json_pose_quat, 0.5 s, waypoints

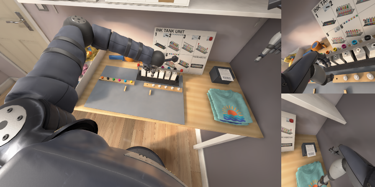R 700 -260 343, 0 0 -100, 89 -46 0, 96, tips 15 -12 123, 21 106 124, 4 106 125, -13 107 122, -28 104 102. L 590 198 119, 0 0 -100, -80 -60 0, 29, tips 15 -25 125, 23 -69 125, 6 -68 125, -10 -40 65, -21 -39 59. Base. Head 27 56. Camera 113 32 622, 50 25 -83, 46 -89 0
{"right": {"position": [0.700, -0.260, 0.343], "rotation": [0.002, 0.854, 0.521, 0.001], "gripper": 0.096, "thumb": [0.015, -0.012, 0.123], "index": [0.021, 0.106, 0.124], "middle": [0.004, 0.106, 0.125], "ring": [-0.013, 0.107, 0.122], "little": [-0.028, 0.104, 0.102]}, "left": {"position": [0.590, 0.198, 0.119], "rotation": [0.000, -0.895, 0.447, 0.001], "gripper": 0.029, "thumb": [0.015, -0.025, 0.125], "index": [0.023, -0.069, 0.125], "middle": [0.006, -0.068, 0.125], "ring": [-0.010, -0.040, 0.065], "little": [-0.021, -0.039, 0.059]}, "base": [0.000, 0.000, 0.000], "head": [0.473, 0.978]}

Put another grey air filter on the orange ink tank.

{"right": {"position": [0.701, -0.260, 0.342]}, "left": {"position": [0.577, 0.166, 0.038], "rotation": [0.001, -0.928, 0.374, 0.001], "index": [0.024, -0.070, 0.125], "ring": [-0.010, -0.041, 0.066], "little": [-0.021, -0.040, 0.059]}}
